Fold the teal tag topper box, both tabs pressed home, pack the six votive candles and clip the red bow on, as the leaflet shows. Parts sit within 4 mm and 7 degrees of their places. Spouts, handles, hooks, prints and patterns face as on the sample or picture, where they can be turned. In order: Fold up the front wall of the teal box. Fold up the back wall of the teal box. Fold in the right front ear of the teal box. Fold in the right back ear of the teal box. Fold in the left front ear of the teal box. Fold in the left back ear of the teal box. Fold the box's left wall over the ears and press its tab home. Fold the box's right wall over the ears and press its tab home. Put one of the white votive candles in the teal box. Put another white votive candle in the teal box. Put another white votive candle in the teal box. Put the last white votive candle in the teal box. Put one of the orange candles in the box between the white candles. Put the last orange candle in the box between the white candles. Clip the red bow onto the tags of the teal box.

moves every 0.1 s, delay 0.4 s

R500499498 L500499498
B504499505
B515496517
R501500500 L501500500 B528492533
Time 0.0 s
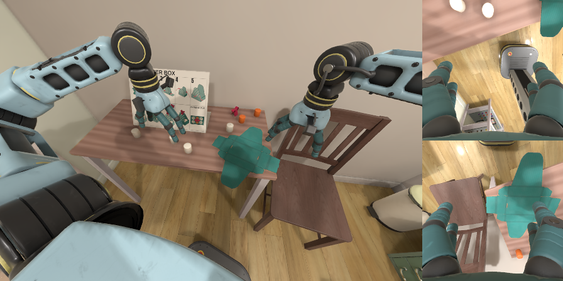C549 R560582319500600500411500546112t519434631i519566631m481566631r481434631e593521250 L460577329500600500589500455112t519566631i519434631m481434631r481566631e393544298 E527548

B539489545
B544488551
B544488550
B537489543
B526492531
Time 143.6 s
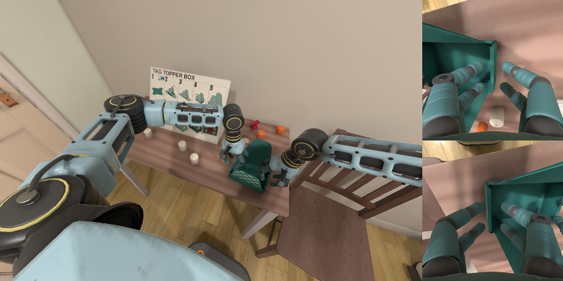C549 R554625311484598510416481550024t519480631i519520631m481520631r481480631e602537250 L522626331513599492415515551025t519521631i519480631m481480631r481520631e440562326 E527548

R491494490507500513500
R487498484
R484501479
R482503477501500501500
R483506476
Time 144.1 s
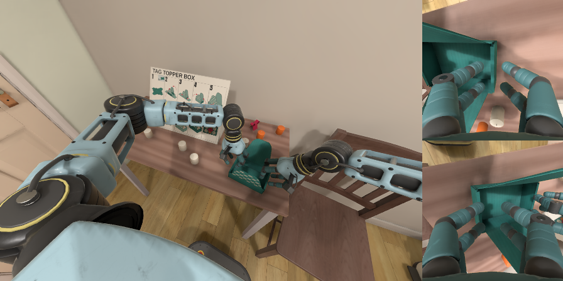C549 R551621310460588524424453545024t519480631i519520631m481520631r481480631e612543237 L522626331513599492415515551025t519521631i519480631m481480631r481520631e440563326 E527548

R484510477
R486514478
R490515480t500494500i500506500m500506500r500494500
R507507484
R526496489r500492500
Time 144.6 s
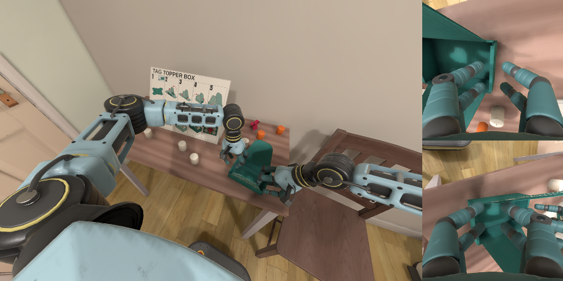C549 R546622303457587526426450544024t519480631i519520631m481520631r481480631e614543235 L522626331513599492415515551025t519521631i519480631m481480631r481520631e440563326 E527548

R541486494t500498500r500488501
R544480497r500493501
R532483498r500498500
R517490499r500501500
hold
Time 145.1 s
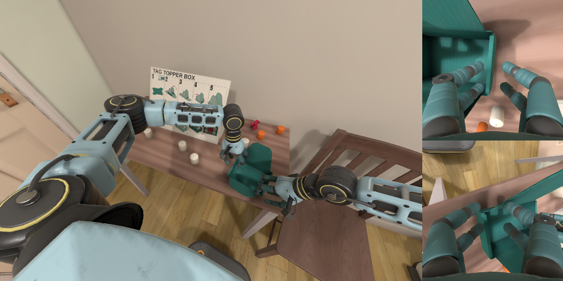C549 R548625296457587526426450544035t519475631i519526631m481525631r481477630e616543232 L523626331513599492415515551025t519521631i519480631m481480631r481520631e440563326 E527548

hold
hold
hold
L502500497500504500500
L504501496501509501500
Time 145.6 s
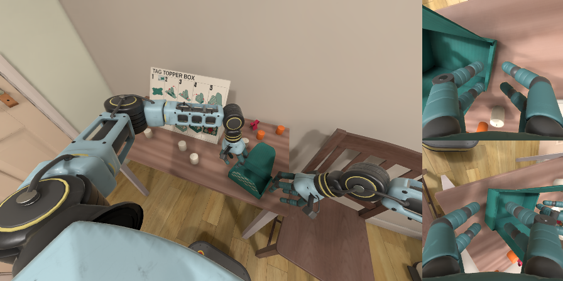C549 R557620296457586526426450544035t519474631i519526631m481526631r481473631e619544222 L522626331513599492415515551025t519521631i519480631m481480631r481520631e440563326 E527548

L505502495501513501500
R500500499 L505503495501514501500
L504509495501511501500
L503515496502506502500
L501521497
L501522498502501502500t500495500i500504500m500504500r500494499
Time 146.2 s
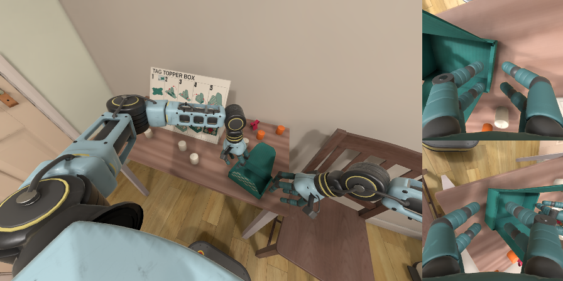C549 R557620296457587526426450544035t519474631i519526631m481526631r481473631e619544222 L524627330512599492419514557025t519521631i519480631m481480631r481520631e441563326 E527548

L500517499502500502500
L500511499502500502500i500504500m500504500r500494500
L499505499502500502500t500495500i500504500m500504500r500495500
Li500504500m500504500r500496500
R499499499 Lt500495500i500504500m500504500r500495500
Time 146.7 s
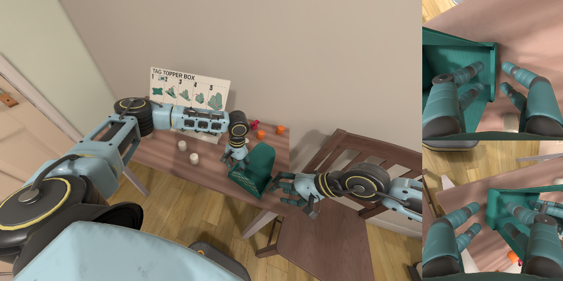C549 R558620296457587526426450544035t519474631i519526631m481526631r481473631e619544222 L525632329509599492425512565023t519520631i519480631m481480631r481519631e445565326 E527548

Lt500495500i500504500m500504500r500495500
Lt500495500i500504500m500504500r500495500
Lt500495500i500504500m500504500r500495500
Lt500499499i500502499m500502499r500497499
R501500501 L501499500500499500500t500496497i500508496m500508496r500492496
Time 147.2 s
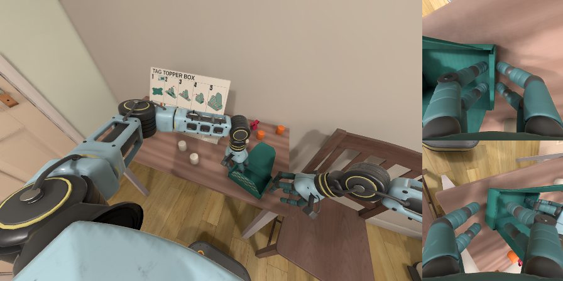C549 R558620296457587526426450544035t519474631i519526631m481526631r481473631e619544222 L525635329506600494425508565010t519512631i519486631m481486631r481512631e446566326 E527548

R509500509500496500500 L505500504500496500500t500492495i500514493m500514493r500486492
R518500518500492500500 L509500508500491500500t500490496i500515493m500516493r500485492
R525499525500488500500 L512500511500488500500t500491496e513498500
R528499529500487500500 L514499512500487500500
R528499530500486500500 L515499512500486499500m500515493
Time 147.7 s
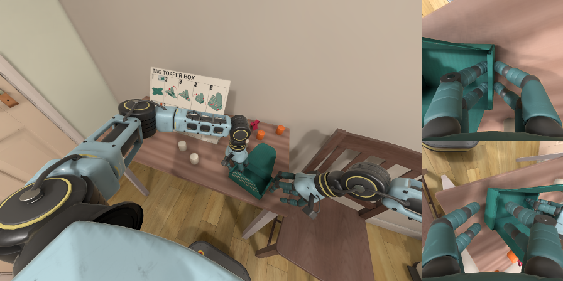C549 R558620296457587526426450544035t519474631i519526631m481526631r481473631e619544222 L525635329506600495424508565004t519508631i519489631m481489631r481508631e446566326 E527548

R528499531500486500500 L515499511501486499500
R527499531501486500500 L515499511501486499500
R526499530501487500500 L515499511501487500500
R518499521501491500500 L511499508500490500500
hold
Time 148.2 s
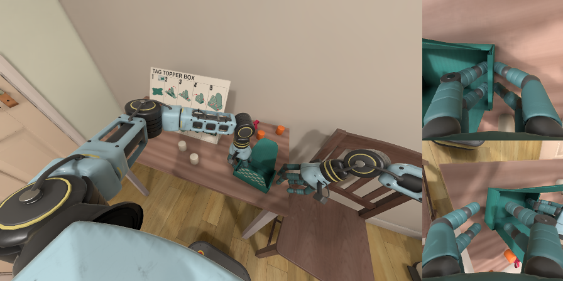C549 R567620306454587519420450533035t519474631i519526631m481526631r481473631e617547227 L529636333507600495416508553001t519507630i519490630m481490630r481507630e451566326 E527548

R503499504
hold
hold
hold
hold
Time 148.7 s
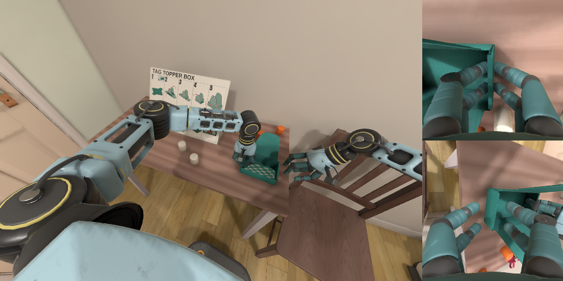C549 R575620315451586511416450520035t519474631i519526631m481526631r481473631e614551236 L535636337507600497408508539001t519507630i519490630m481490630r481507630e456566325 E527548

hold
hold
hold
R499499500
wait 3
R490501503500504500500
R482502507500509500500
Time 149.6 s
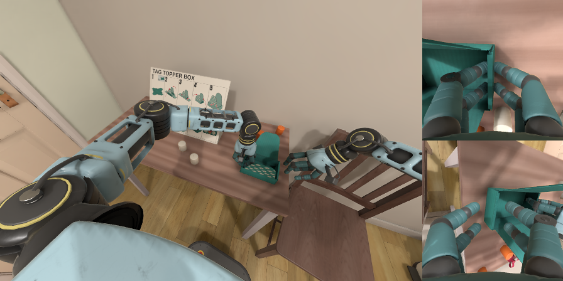C549 R576620316451587512416450520035t519474631i519526631m481526631r481473631e614551237 L535636337508600497408508539001t519507630i519490630m481490630r481507630e456566325 E527548

R475503510500513500500
R473503510500514500500
R476502500500511500500
R480502488
R483503479
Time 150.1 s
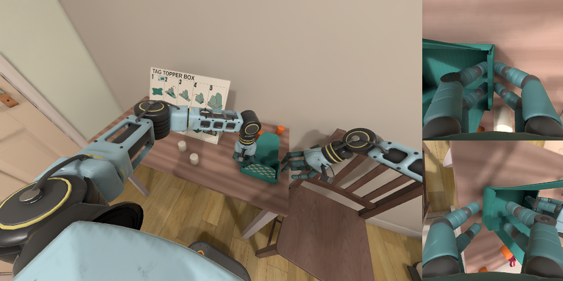C549 R573621318452587514417450525035t519474631i519526631m481526631r481473631e613551237 L535636337508600497408508539001t519507630i519490630m481490630r481507630e456566325 E527548

R485504475e505494490
R485507475
R486509475
R488514477
R492515479
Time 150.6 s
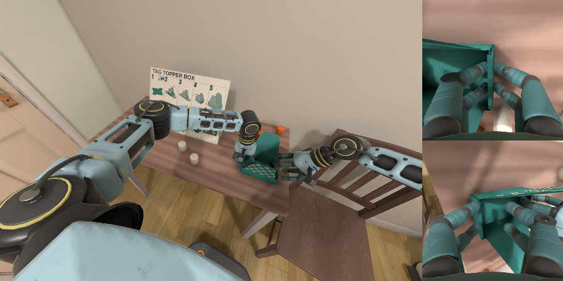C549 R565622316454587520420450534035t519474631i519526631m481526631r481473631e613549237 L535636337508600497408508539001t519507630i519490630m481490630r481507630e456566325 E527548

R507505487
R523492495
R536482502
R540478504
R531482503
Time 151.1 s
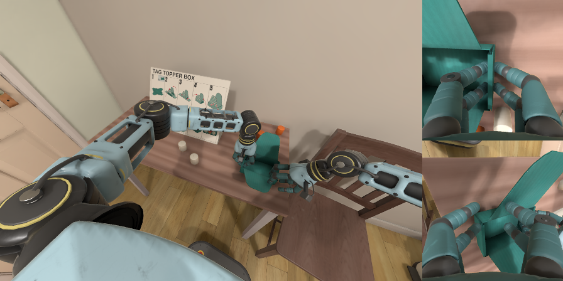C549 R560627307454587520420450534036t519474631i519526631m481526631r481473631e615548233 L535636337508600497408508539001t519507630i519490630m481490630r481507630e456567325 E527548

hold
hold
R501498500 Lt500492497m500516492
hold
hold
